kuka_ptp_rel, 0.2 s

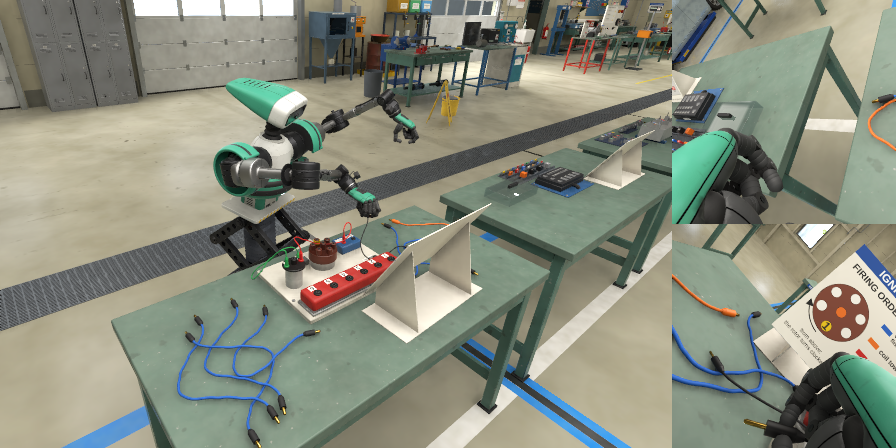R joints 110 2 -108 107 -135 96 -69, 469 89 116, 31 -13 -94, 94 -6 32, 1, tips 17 35 106, 19 56 108, 7 45 63, -10 43 55, -22 42 51. L joints 53 93 -12 110 79 -90 39, 448 457 324, 0 -1 -100, -92 -39 0, 16, tips 18 -25 106, 17 -68 108, 6 -44 74, -10 -40 66, -21 -39 60. Torso joints 213. Base. Camera 1053 -1311 917, -41 77 -48, 87 49 4

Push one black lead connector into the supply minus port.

R: PTP_REL {A1 2.79, A2 -1.00, A3 -2.34, A4 0.73, A5 0.82, A6 -0.56, A7 -8.07}
R: GRIP(0.0)
L: PTP_REL {A1 0.00, A2 0.06, A3 -0.05, A4 -0.02, A5 0.04, A6 0.07, A7 -0.01}
L: GRIP(15.9)
